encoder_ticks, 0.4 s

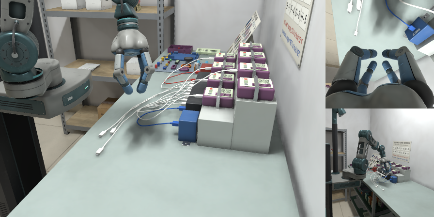R joints 66 -103 6 118 40 51 19, 456 -101 981, 21 -35 -91, 93 -21 29, 27, tips 0 -23 157, 22 0 157, 0 23 158, -25 0 158. Torso joints 571. Base. Camera 743 -795 1276, -26 86 -44, 96 28 -1
2799,881,2114,3393,2508,2632,2265,27,0,-23,157,22,0,157,0,23,158,-25,0,158,571,0,0,2048

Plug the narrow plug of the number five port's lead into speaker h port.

2933,811,2138,3452,2481,2621,2431,26,0,-23,158,22,0,157,0,22,157,-22,0,158,572,0,0,2048
